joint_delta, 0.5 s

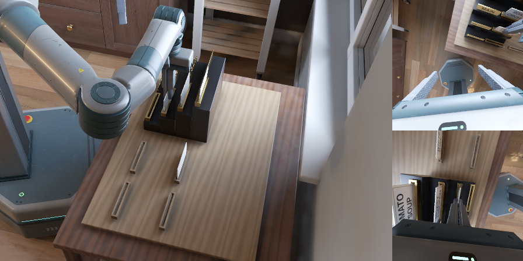R joints 74 60 -82 124 -100 90 -2, 486 -308 125, 0 0 -100, -91 41 0, 1. L joints 110 6 -95 122 -74 77 -67, 375 -65 276, 0 0 -100, 0 -100 0, 128. Torso joints 658. Camera 341 -1225 1047, 16 63 -76, 98 -19 5

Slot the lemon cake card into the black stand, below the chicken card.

R497502500499499496497519
